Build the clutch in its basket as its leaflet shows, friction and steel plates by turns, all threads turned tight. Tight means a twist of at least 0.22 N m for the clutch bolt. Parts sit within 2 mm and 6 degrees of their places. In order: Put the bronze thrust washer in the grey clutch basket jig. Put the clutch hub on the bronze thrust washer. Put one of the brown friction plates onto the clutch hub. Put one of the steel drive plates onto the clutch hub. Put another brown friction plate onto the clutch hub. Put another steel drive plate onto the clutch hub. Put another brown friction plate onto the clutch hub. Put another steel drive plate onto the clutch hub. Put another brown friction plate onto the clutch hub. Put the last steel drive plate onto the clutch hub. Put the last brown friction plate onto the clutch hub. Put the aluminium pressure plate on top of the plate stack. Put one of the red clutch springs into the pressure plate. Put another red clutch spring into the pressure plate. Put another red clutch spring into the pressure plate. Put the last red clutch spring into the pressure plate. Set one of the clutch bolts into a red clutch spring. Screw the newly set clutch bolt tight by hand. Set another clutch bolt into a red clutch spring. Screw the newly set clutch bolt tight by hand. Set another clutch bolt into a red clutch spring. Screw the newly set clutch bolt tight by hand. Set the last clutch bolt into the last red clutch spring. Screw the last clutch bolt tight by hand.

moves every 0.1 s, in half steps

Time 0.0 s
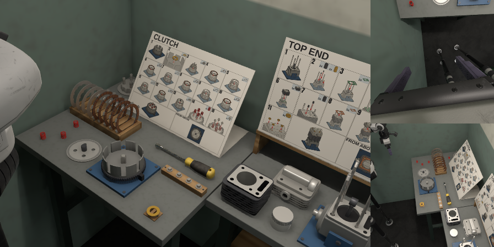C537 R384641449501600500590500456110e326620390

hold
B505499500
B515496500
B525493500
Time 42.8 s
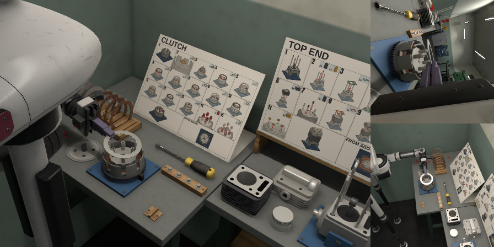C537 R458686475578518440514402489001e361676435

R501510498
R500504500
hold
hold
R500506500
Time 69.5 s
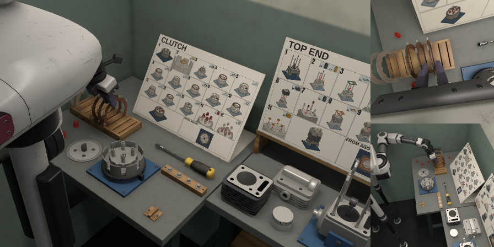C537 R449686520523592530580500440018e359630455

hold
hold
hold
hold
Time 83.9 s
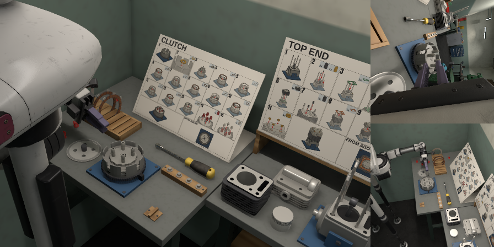C537 R451686487576542450531410471018e360671439

R483486569551486542500e473410527
R482484573555486544500e479410526
R482484573555486544500e484412523
R482484573553486543500e488414521
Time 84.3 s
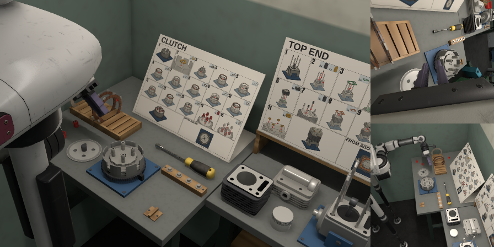C537 R447683502560577480559440446018e355653445

R482484573553486543500e493414520
R482484573553486543500e497420518
R481486570554488541500e501422516
R484494560546490535500
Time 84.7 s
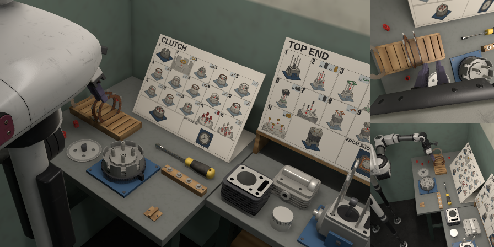C537 R443680517535592516576482438018e354636449

R488500548536490528500
R493506530522494518500
R496510516513496509500
R497508505505498503500
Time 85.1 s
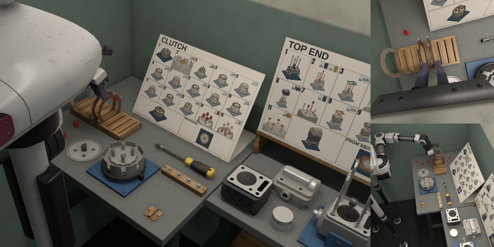C537 R442681522524592530579499439018e356631451

hold
hold
hold
R502506501
R504510505
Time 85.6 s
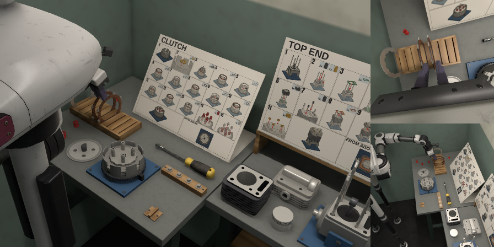C537 R442682522523592531580500440018e356631451

R507518507
R509522509
R507520507
R505512506
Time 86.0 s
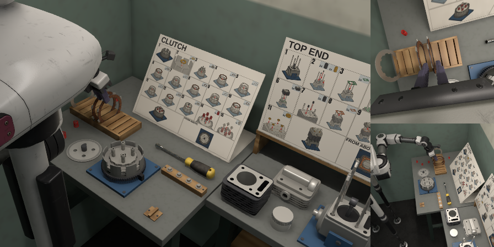C537 R443686524523592530580500440018e357633453

R502506504
hold
hold
R500500500500500500482
hold
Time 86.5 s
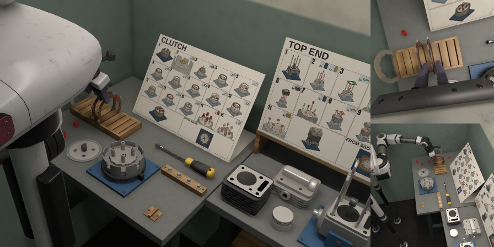C537 R444686524523592530580500440018e357634453

hold
hold
hold
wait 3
R500494500
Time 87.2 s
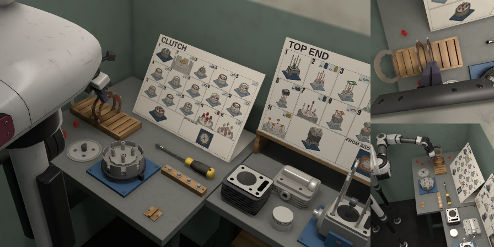C537 R444686524523592530580500440002e357634453

R500488500
R500476500
R501466498498500499500
R501456496493502495500
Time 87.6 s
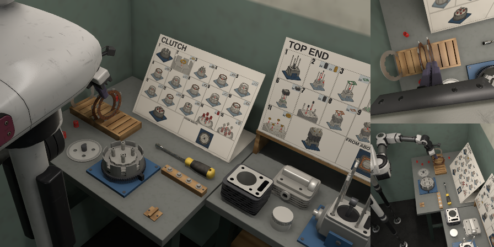C537 R444682524523592530580500440002e357632453

R500452490487504488500
R501462481474506479500e496502495
R504474471462508470500
R508486459455512463500
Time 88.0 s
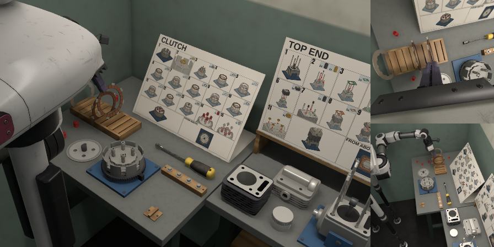C537 R444674520540591510575474439002e357632452

R509494450451514458500
R512500439447514457500e503570492
R515504432447514457500e504570488
R520506421447514457500
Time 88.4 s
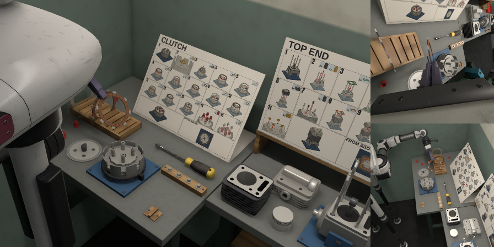C537 R447674507564572475555433449002e357646451

R524506411449514458500
R530508403448514460500
R532512397449512461500e512590459
R530520403454512465500e513588451
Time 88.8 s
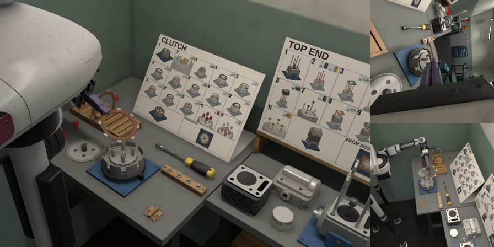C537 R452676490576542451531410471002e359664444

R526530415462510470500e516582450
R520540441474508479500e518566461
R512544462485504487500e514546470
R504538484493502495500
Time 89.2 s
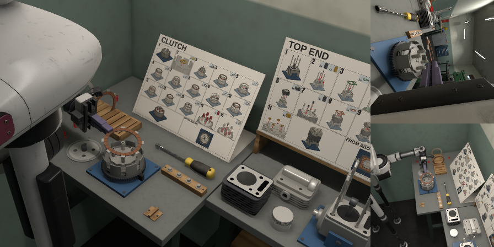C537 R457684476579517441514401489002e362678435

R502526494
R500512500
hold
hold
hold
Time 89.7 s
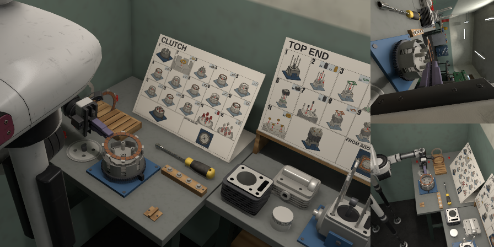C537 R457686476578518440514402489002e363680435

R502508501
R502514501
R502522501
R502526501500498500500
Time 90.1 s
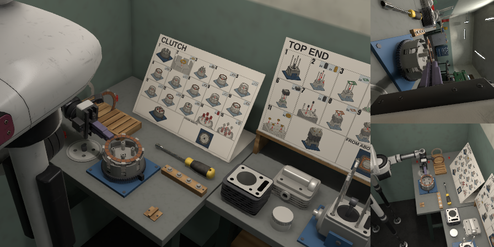C537 R457689476578517440514402490002e363681434

R502524501
R500516500500500500510
R500508500500500500506
hold
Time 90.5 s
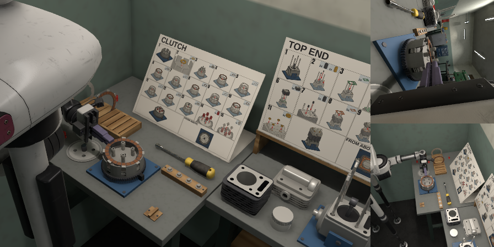C537 R457692476578517440514401490002e364682434

hold
hold
hold
R498500503
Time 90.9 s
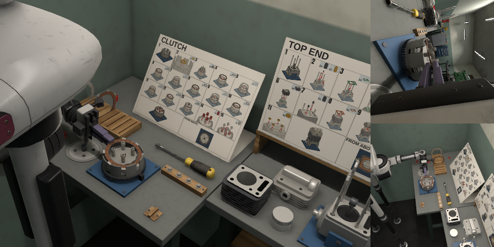C537 R457692476579517441514401490007e364683434

R487496511
R476490520
R473480520e490480510
R476474517
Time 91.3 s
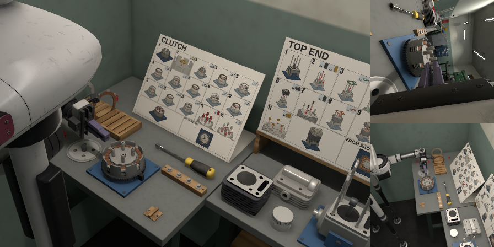C537 R453690479579517441514402490007e363681435

R486480510
hold
hold
hold
R497498508505500506521
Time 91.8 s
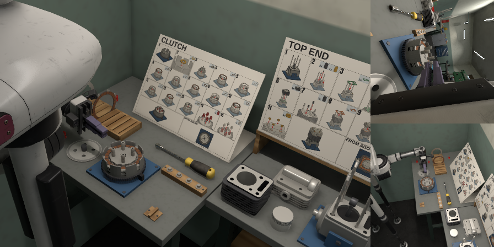C537 R452688480579517441514402490007e363679436

R493498517511500515500
R486494534522500528500
R478490551529500538500e480420545
R470486569537500548500e480398555
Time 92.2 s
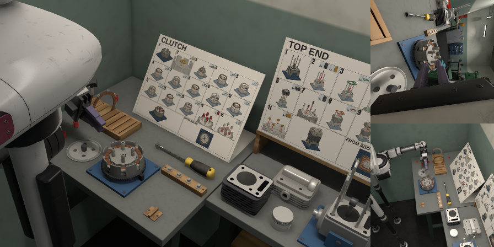C537 R448686488572543446535410474027e360669442

R463486582540500554500e488388561
R458484593542500555500e500386562
R454480602542500555500e509390556
R448478610542500555500e519392553
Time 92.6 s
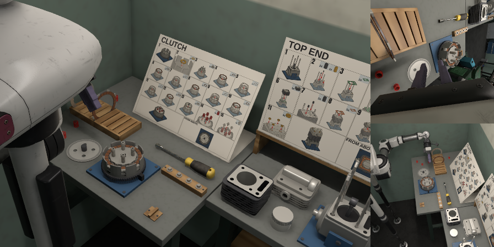C537 R439683508548580463564440452028e359646454

R446478616542500555500e527400549
R445478621542500552500e535408547
R445478621539500548500e540420544
R445484618535500544500e542432538
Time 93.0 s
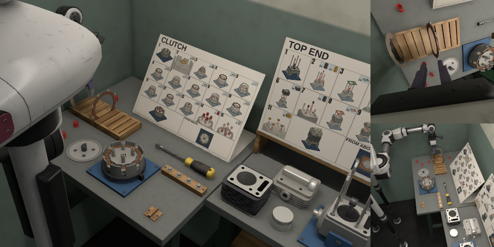C537 R428678532515598488578481440028e366628464

R449492609531500539500
R460508587524500532500
R471524561518500523500
R484532533
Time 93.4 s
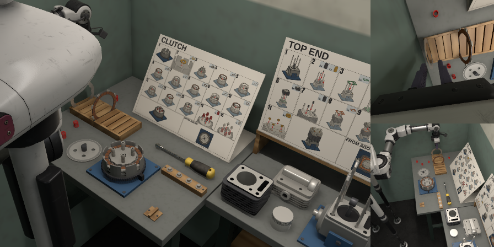C537 R421679547496600502579504439028e374621470

R492528511505498503500
R499518502
hold
hold
hold
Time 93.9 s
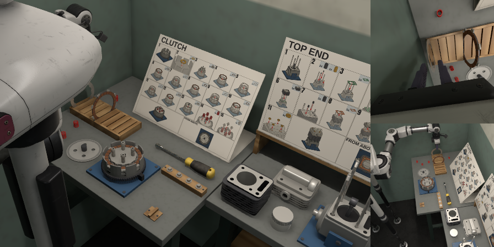C537 R420682549495600504580507440028e374623470

R498508499
R498514499
R497522498
R496526499e497506498
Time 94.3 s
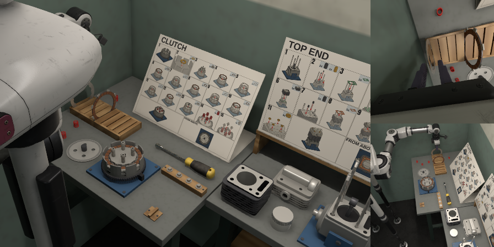C537 R419686548495600504580507440028e374624470

R496524499
R497516500
R500508500
R500504500
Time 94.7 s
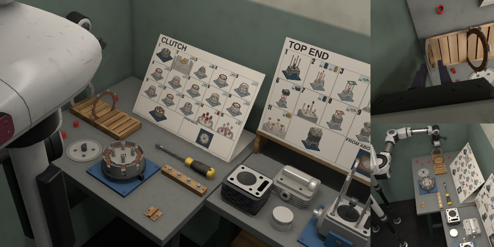C537 R419689548495600504580507440028e373625470

hold
R500500500500500500472
hold
hold
hold
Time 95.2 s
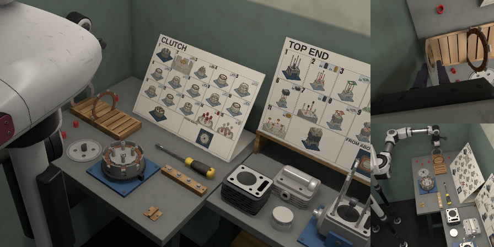C537 R419689548495600504580507440015e373626470

hold
hold
hold
hold
R500494500
